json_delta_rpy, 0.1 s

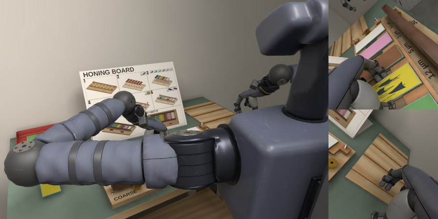R 483 -149 78, 0 0 -100, 95 32 0, 50, tips 14 14 124, 23 79 125, 6 79 125, -10 40 66, -21 39 60. L 397 237 19, 1 0 -100, -31 95 0, 45, tips 15 -16 124, 24 -76 125, 7 -76 125, -10 -40 64, -21 -39 57. Base. Camera -305 355 496, 89 -19 -41, -20 -98 1

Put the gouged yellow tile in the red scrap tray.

{"left": {"position": {"x": 0.0, "y": 0.2, "z": 8.8}, "grip": 0.31, "index": {"index_x": 0.1, "index_y": 1.1, "index_z": 0.0}, "middle": {"middle_x": -0.9, "middle_y": 1.9, "middle_z": 0.0}, "ring": {"ring_x": 0.0, "ring_y": 0.1, "ring_z": -1.3}, "little": {"little_x": 0.6, "little_y": 0.0, "little_z": -2.3}}}
